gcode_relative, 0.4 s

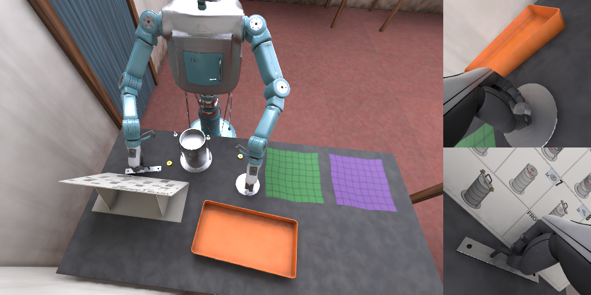R 617 -266 44, 0 0 -100, 100 -3 0, 0, tips 15 39 123, 21 49 125, 4 48 124. L 653 264 25, 0 0 -100, -100 2 0, 21, tips 15 -26 124, 21 -63 126, 4 -62 125. Base. Camera 1022 147 965, -51 -2 -86, -7 100 2

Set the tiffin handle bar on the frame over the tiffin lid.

T1 G91 G1 X-1.7 Y0.1 Z21.3
T1 M100 (thumb) 0.6 1.8 -0.2
T1 M100 (index) 0.3 -2.4 -0.6
T1 M100 (middle) -0.1 -1.1 0.4
T2 G91 G1 X-3.8 Y-2.0 Z23.2 A0.0 B0.0 C0.0 S6.7
